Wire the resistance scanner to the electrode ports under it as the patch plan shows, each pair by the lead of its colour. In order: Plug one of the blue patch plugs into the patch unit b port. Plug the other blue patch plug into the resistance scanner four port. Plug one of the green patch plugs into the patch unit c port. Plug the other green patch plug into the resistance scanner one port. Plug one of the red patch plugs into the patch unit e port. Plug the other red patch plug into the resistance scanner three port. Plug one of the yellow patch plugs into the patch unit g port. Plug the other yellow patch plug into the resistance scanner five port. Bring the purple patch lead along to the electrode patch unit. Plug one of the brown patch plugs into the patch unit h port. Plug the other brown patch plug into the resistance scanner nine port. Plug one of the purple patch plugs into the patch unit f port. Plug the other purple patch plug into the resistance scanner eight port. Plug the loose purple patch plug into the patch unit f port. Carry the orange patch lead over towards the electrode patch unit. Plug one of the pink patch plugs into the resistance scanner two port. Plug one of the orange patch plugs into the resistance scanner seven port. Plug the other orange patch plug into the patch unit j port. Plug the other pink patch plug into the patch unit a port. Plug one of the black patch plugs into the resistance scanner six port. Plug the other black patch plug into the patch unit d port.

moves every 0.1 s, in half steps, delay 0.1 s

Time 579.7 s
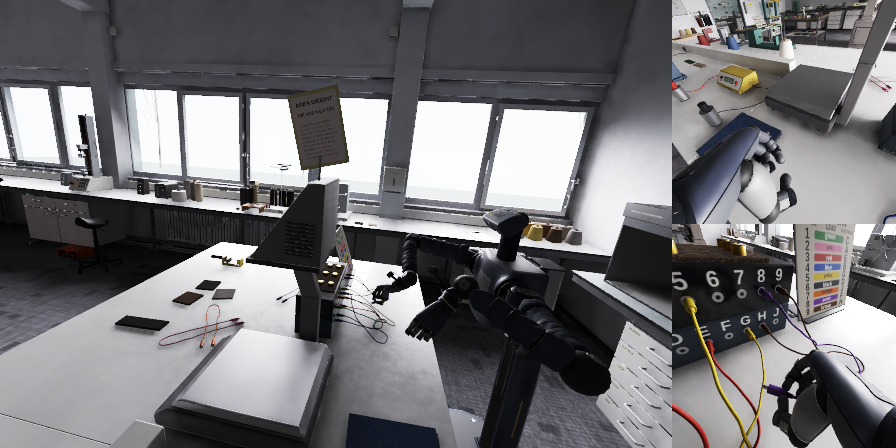C514 R560674562457588479463505593001t518535606i519556608m507545562r490543556l478542551e615608623 L567629447475588541574490566007t517468607i518437608m506456574r490460566l478461559e650610386

R477500481499556496500e463512424
R470502486497556496500e469496424 Le500502500
R465504493497554496500e473494425
R455504498497544496500e479510438
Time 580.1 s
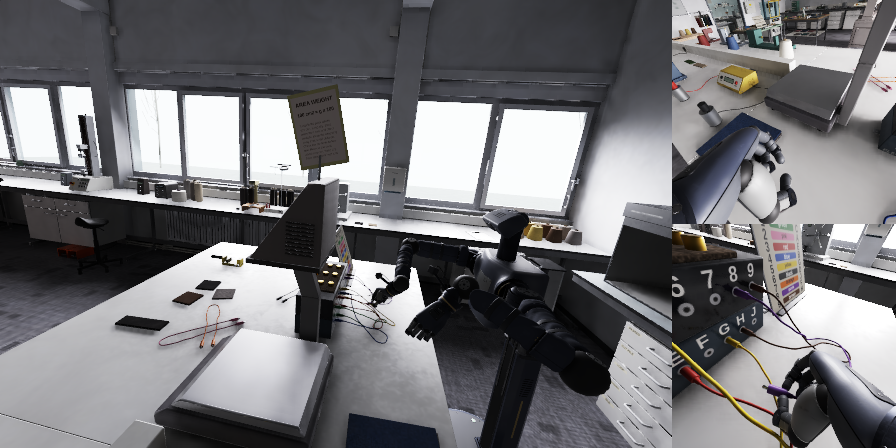C514 R554674559454589497505506600001t518535606i519556608m507545562r490543556l478542551e607610606 L567629447475588541574490566007t517468607i518437608m506456574r490460566l478461559e650610386

R452508503500532498500e487518451
R461510508500518498500
R473508506
R486504504
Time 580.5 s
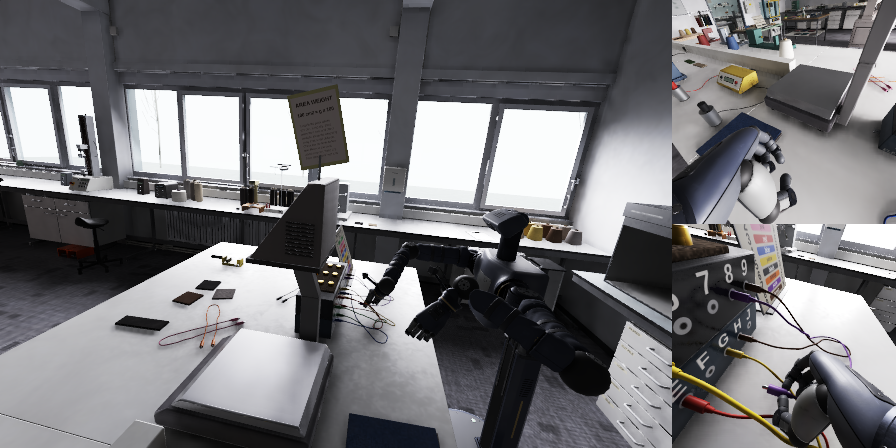C514 R545676560457590505526507596001t518535606i519556608m507545562r490543556l478542551e604613595 L567629446475588541574490566007t517468607i518437608m506456574r490460566l478461559e650610386

hold
R500498500500500502500
R500498500
hold
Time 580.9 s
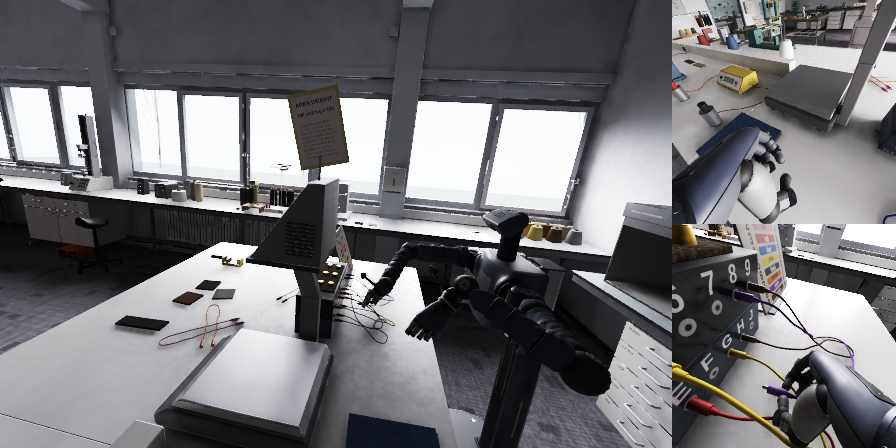C514 R544676561456590506526507596001t518535606i519556608m507545562r490543556l478542551e603613594 L567629447475588541574490566007t517468607i518437608m506456574r490460566l478461559e650610386

hold
R492500501
R482500505
R471500506500498500500
R463500507
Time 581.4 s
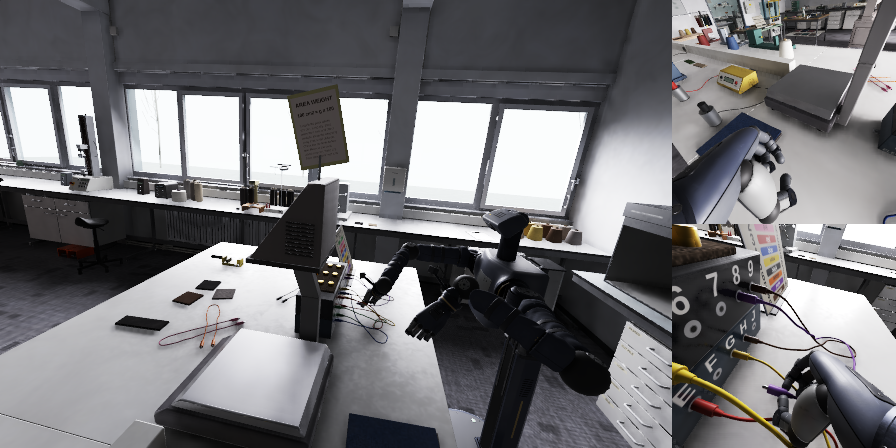C514 R542676561456590505526507596001t518535606i519556608m507545562r490543556l478542551e603613594 L567629447475588541574490566007t517468607i518437608m506456574r490460566l478461559e650610386

R461500508500498500500
R461498508
R467498507
R473498506
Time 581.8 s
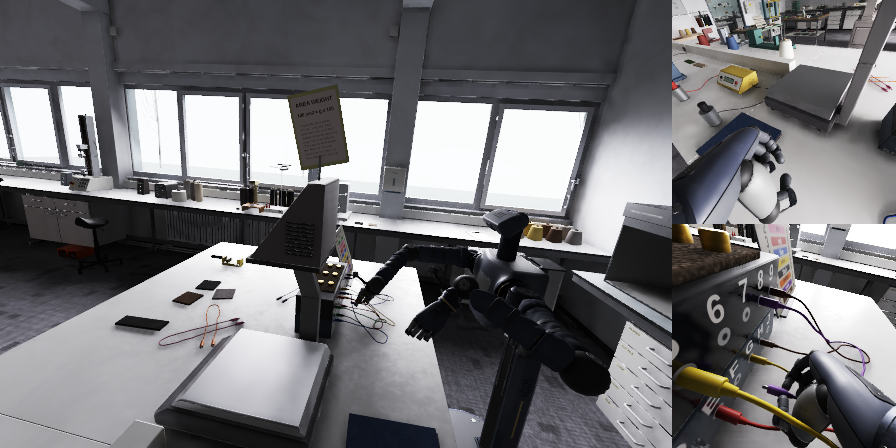C514 R534676563456590505525507597001t518535606i519556608m507545562r490543556l478542551e603614590 L567629447475588541574490566007t517468607i518437608m506456574r490460566l478461559e650610386

R477500505
R480500505
R486500502
R490498501
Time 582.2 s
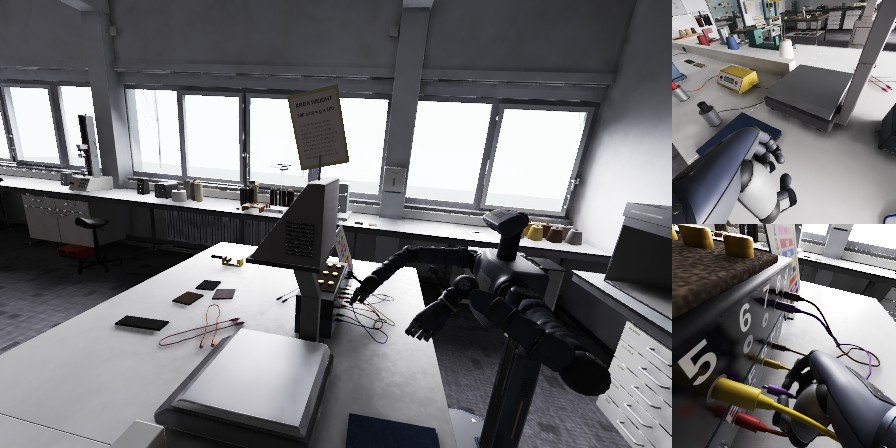C514 R528676564456590505524507597001t518535606i519556608m507545562r490543556l478542551e602614586 L567629447475588541574490566007t517468607i518437608m506456574r490460566l478461559e650610386

R490500501
R490500501
R490500503
R492500503500498500500
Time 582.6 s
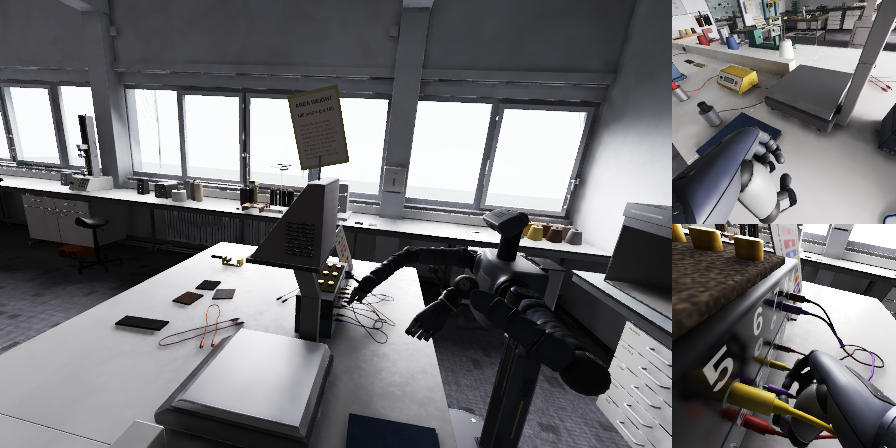C514 R526676564456590505524507597001t518535606i519556608m507545562r490543556l478542551e602615584 L567629447475588541574490566007t517468607i518437608m506456574r490460566l478461559e650610386

hold
hold
hold
hold
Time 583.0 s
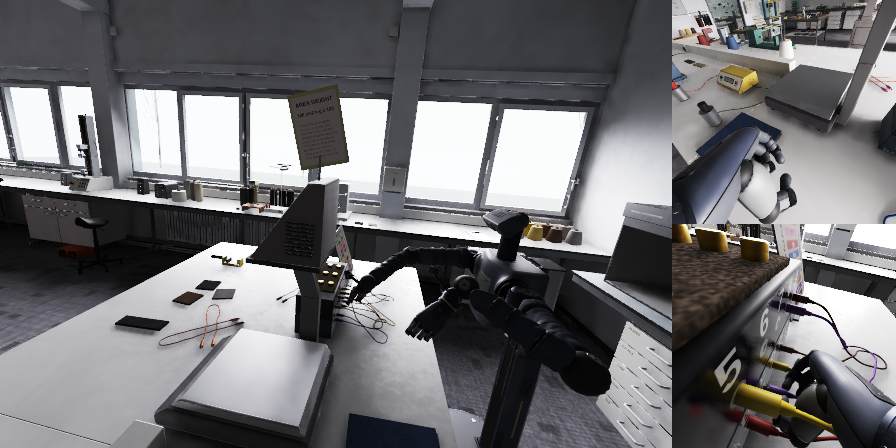C514 R525676564456590504523507597001t517535606i518556608m507545562r490543556l478542551e602615584 L567629446475588541574490566007t517468607i518437608m506456574r490460566l478461559e650610386

R496498503t501511495i502488494m500500501
R492498503
R488500502t502514493i501486492
R486500498t504516491i498484488e501514490
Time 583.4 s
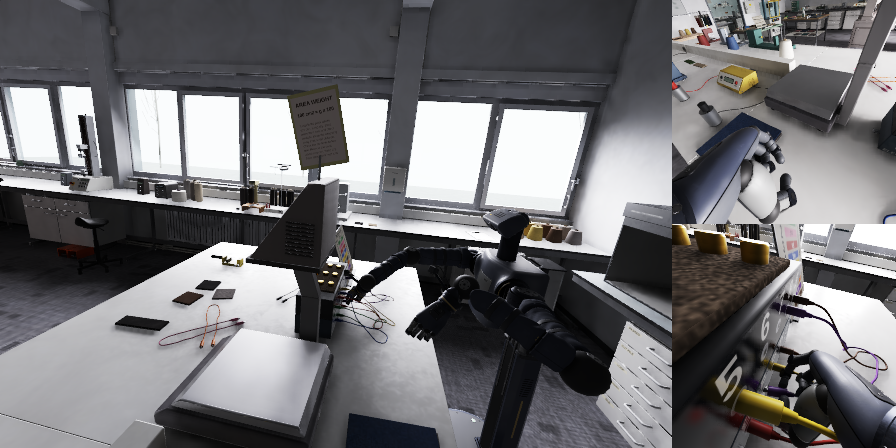C514 R524676565456590505524507597001t515535606i525556609m506545563r490543556l478542551e602615583 L568629447475588541574490566007t517468607i518437608m506456574r490460566l478461559e650610386

R486502498t506518490i499482487
R484504498t507519488i501480485
R484502502t508520487i504480485m500500499
R483500506e503512492
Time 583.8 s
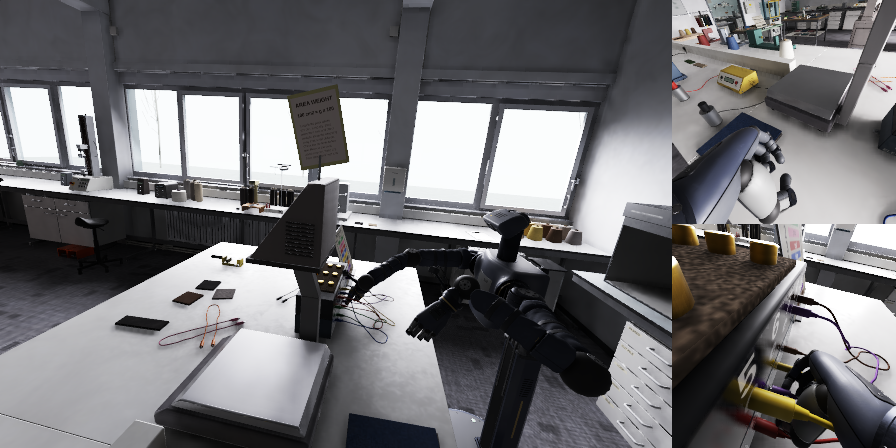C514 R523676564456590505524507597001t514535605i519557608m506545563r490543556l478542551e602617581 L568629446475588541574490566007t517468607i518437608m506456574r490460566l478461559e650610386

R481500507t507520488e500514488
R481502507e500512488
R483502506 L494502501500500498500
hold
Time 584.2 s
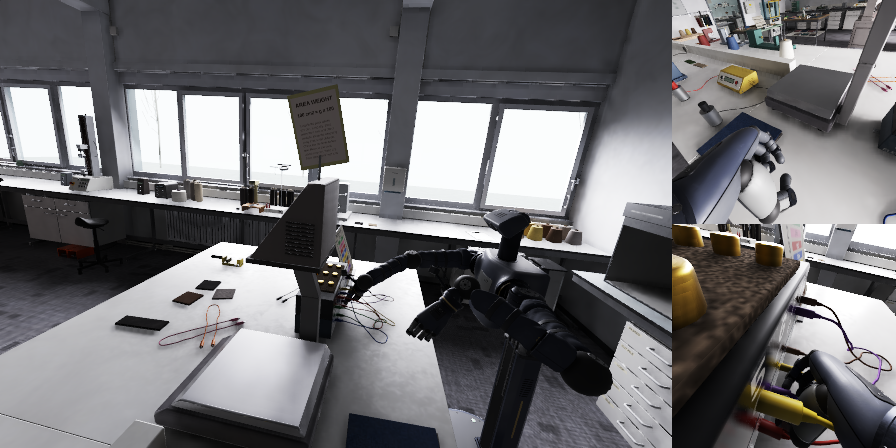C514 R521676565456590504524507597000t515536605i518557608m507545562r490543556l478542551e602619580 L568629446475588541574490566007t517468607i518437608m506456574r490460566l478461559e650610386

R489500506
R495500505
R497500505
R497500505500502500500
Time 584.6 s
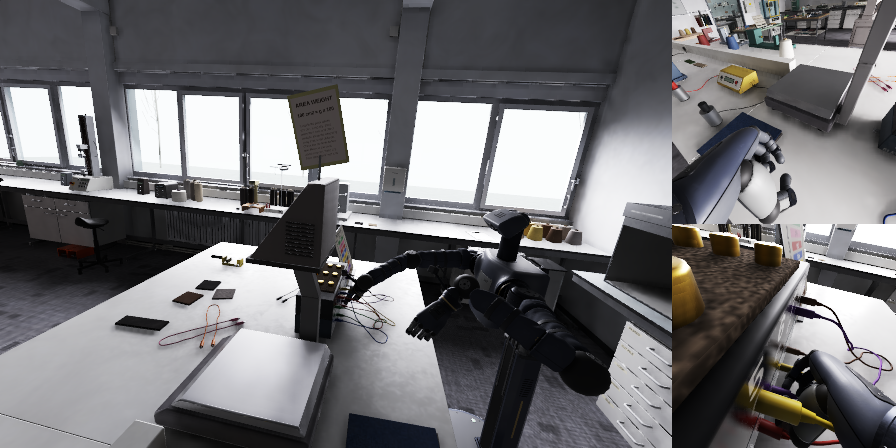C514 R521676565456590504523507597001t515535605i518557608m507545562r490543556l478542551e602620581 L568629446475588541574490566007t517468607i518437608m506456574r490460566l478461559e650610386

hold
hold
R496500503t504516492i504484490
R498500500t501506497i501494497
Rt500499500i500501500
